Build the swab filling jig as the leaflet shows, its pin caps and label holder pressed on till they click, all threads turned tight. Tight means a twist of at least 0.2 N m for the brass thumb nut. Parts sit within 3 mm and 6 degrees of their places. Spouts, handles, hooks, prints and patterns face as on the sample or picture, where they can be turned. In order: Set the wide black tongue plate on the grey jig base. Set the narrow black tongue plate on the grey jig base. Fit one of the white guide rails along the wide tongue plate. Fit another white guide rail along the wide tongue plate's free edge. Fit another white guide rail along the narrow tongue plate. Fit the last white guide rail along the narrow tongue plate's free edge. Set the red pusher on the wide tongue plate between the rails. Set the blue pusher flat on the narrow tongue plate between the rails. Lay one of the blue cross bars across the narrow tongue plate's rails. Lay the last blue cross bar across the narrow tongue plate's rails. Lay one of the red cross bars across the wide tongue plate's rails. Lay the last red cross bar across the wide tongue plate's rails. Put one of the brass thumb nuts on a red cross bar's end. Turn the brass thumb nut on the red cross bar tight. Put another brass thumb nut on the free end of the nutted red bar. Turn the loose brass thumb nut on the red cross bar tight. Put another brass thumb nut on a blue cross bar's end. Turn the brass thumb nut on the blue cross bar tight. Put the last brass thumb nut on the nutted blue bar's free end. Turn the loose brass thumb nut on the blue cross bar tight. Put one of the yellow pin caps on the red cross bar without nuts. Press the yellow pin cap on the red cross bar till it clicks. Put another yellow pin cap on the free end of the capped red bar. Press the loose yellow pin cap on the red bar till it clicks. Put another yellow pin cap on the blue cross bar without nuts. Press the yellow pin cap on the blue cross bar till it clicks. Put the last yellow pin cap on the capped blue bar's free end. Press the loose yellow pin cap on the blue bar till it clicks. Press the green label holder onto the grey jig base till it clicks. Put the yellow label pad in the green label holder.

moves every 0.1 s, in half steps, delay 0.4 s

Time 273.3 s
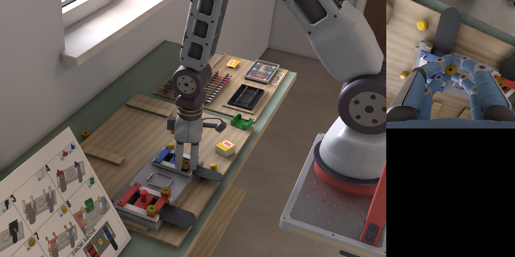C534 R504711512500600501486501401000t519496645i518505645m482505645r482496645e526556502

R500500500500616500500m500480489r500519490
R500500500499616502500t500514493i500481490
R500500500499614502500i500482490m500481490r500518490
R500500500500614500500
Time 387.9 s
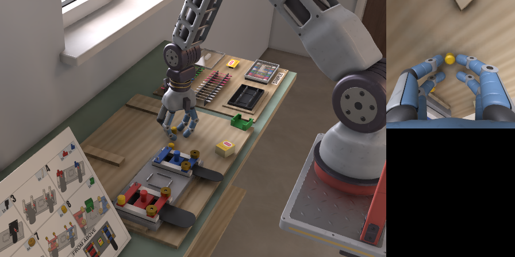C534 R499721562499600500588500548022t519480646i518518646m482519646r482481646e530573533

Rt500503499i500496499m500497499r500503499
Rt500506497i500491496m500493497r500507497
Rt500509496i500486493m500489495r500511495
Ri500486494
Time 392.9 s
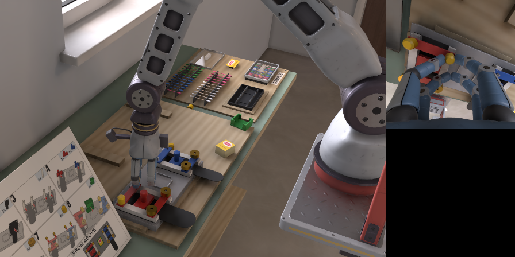C534 R478711494500600500503500600014t519484647i518513647m482506643r482493643e517561487

Rt500493499i500508499m500510501r500490501
Rt500495500i500507500m500512502r500489502
Ri500505500m500511502r500490502
Rm500507502r500493502
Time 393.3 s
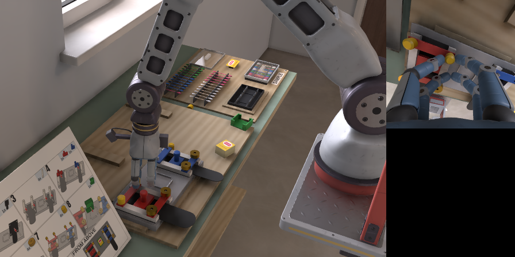C534 R478711494500600500503500600017t519483647i518515647m482508644r482492644e517561487

hold
Rm500502501
hold
hold
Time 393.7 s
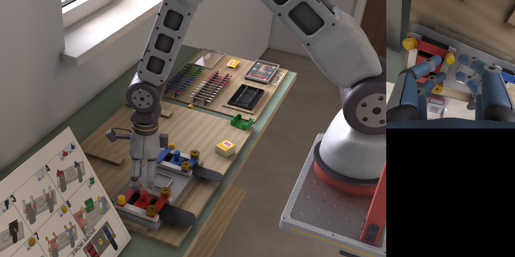C534 R478711494500600500503500600029t519477647i518522647m482519645r482482645e517561487

R500494500m500501500
R500486500r500499500
R497478500
R492474501t500502500i500498500m500498500r500501500
R480478500t500506500i500495500m500495500r500504500
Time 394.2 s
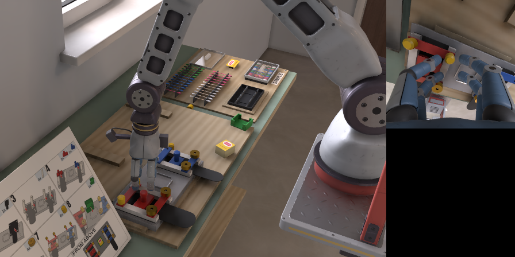C534 R478711494500600500503500600030t519476647i518523647m482522647r482478646e517561487

R470486500i500495500
R466494499t500506500i500495500m500495500r500504500
R467500500t500506500i500495500m500495500r500504500
R476506499t500506500i500495500m500495500r500504500
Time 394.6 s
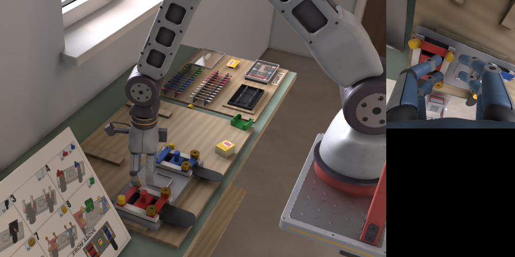C534 R477706494500600500503500600028t519478647i518522647m482522647r482478646e519559486

R484508501t500506500i500495500m500495500r500504500
Rt500506500i500495500m500495500r500504500
R497504500t500506500i500495500m500495500r500504500
Rt500506500i500495500m500495500r500504500
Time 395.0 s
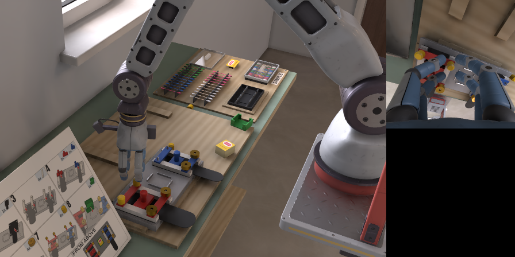C534 R471705494500600500503500600014t519486647i518516647m482516647r482483646e518560486

Ri500494500m500495500r500505500
Ri500495500m500495500r500505500
Ri500495499m500496500r500505500
Ri500496499r500505500
